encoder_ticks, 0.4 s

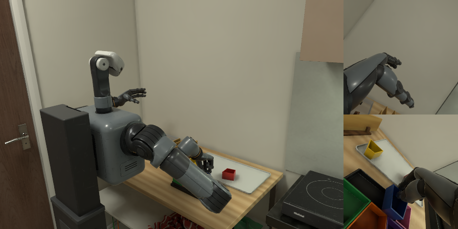R joints 20 51 -52 128 6 -84 64, 492 -153 71, 5 -15 -99, 100 1 5, 0, tips 16 41 124, 24 54 125, 6 54 124, -14 43 56. L joints -1 22 35 132 81 -54 42, 520 341 388, 49 -87 -8, -84 -44 -32, 96, tips 17 13 122, 29 -106 123, 6 -107 125, -18 -107 121. Torso joints 659. Base. Camera -517 -899 795, 69 66 -31, 68 -73 -3
2272,2624,1458,3507,2114,1092,2776,0,16,41,124,24,54,125,6,54,124,-14,43,56,2035,2300,2451,3548,2966,1435,2530,96,17,13,122,29,-106,123,6,-107,125,-18,-107,121,659,0,0,2048

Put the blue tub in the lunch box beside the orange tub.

2260,2623,1448,3497,2098,1107,2782,0,24,76,104,22,32,115,6,38,114,-13,43,57,2035,2300,2451,3548,2966,1435,2530,96,17,13,122,29,-106,124,6,-107,125,-18,-107,121,659,0,0,2048
